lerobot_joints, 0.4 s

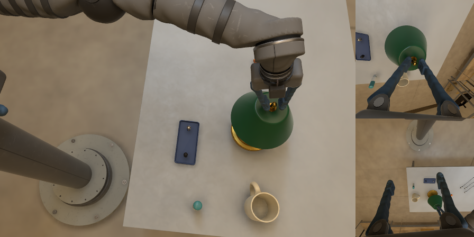R joints 131 31 -80 108 -96 135 -155, 327 -94 521, 0 0 -100, -19 98 0, 124. L joints 100 4 -124 23 -82 83 86, 805 169 240, 29 -3 -96, 95 8 29, 21. Camera 601 -130 874, -6 33 -94, 99 13 -1
{"right_j1.pos": 130.9, "right_j2.pos": 31.3, "right_j3.pos": -79.6, "right_j4.pos": 107.5, "right_j5.pos": -95.6, "right_j6.pos": 134.9, "right_j7.pos": -154.7, "right_grip.pos": 100, "left_j1.pos": 99.6, "left_j2.pos": 3.6, "left_j3.pos": -124.3, "left_j4.pos": 22.9, "left_j5.pos": -82.1, "left_j6.pos": 83.0, "left_j7.pos": 86.3, "left_grip.pos": 17}

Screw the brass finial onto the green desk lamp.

{"right_j1.pos": 130.9, "right_j2.pos": 31.3, "right_j3.pos": -79.6, "right_j4.pos": 107.5, "right_j5.pos": -95.6, "right_j6.pos": 134.9, "right_j7.pos": -154.7, "right_grip.pos": 100, "left_j1.pos": 99.3, "left_j2.pos": 2.3, "left_j3.pos": -126.4, "left_j4.pos": 20.2, "left_j5.pos": -79.8, "left_j6.pos": 84.0, "left_j7.pos": 140.3, "left_grip.pos": 17}
